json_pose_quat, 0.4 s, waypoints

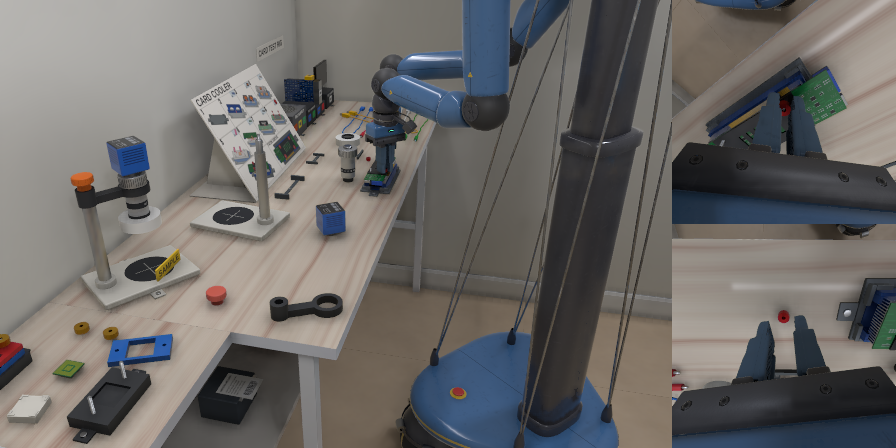R 502 67 52, 0 -1 -100, -77 63 0, 24. L 342 223 62, 0 0 -100, 11 99 0, 13. Base. Camera -806 1163 646, 74 -50 -45, -57 -82 -2
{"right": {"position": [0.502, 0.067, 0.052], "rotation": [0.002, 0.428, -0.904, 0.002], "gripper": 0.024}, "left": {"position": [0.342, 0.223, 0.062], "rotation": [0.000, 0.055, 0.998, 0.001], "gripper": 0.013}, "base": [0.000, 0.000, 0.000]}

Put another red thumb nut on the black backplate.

{"left": {"rotation": [-0.002, 0.482, 0.876, -0.003], "gripper": 0.000}}
